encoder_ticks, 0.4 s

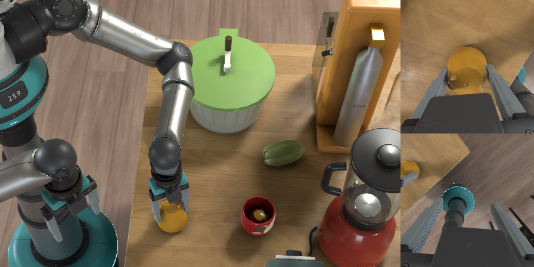R joints 98 31 -83 100 -81 100 -110, 397 -68 282, 0 0 -100, 0 -100 0, 80. L joints 45 43 -59 103 57 -90 33, 402 163 44, 8 -3 -100, -29 -96 0, 61. Torso joints 388. Camera 995 -283 1418, -43 39 -82, 67 74 0
3165,2404,1104,3186,1126,3183,796,80,2564,2537,1373,3218,2694,1026,2422,61,388

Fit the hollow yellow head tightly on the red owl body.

3165,2403,1104,3186,1126,3183,796,80,2634,2553,1419,3267,2763,928,2437,58,388
